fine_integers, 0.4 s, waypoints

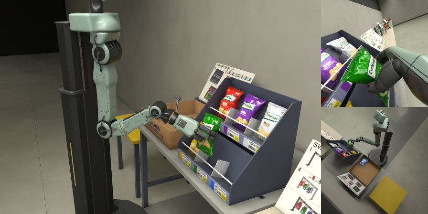R 577 142 981, 49 69 -53, 83 -56 4, 72, tips 19 12 149, 31 102 150, 8 103 150, -13 49 78. Base. Camera 1146 -1014 1562, -56 76 -33, 81 59 -1
57721,14165,98128,-21303,-11614,-12096,7180,1920,1161,14903,3123,10202,15007,848,10301,14999,-1309,4871,7772,0,0,0

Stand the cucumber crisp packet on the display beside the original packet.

61031,18226,93596,-21533,-11366,-12207,6897,1897,1312,14903,3127,10156,15009,843,10243,14989,-1307,4870,7781,19,-1,-2
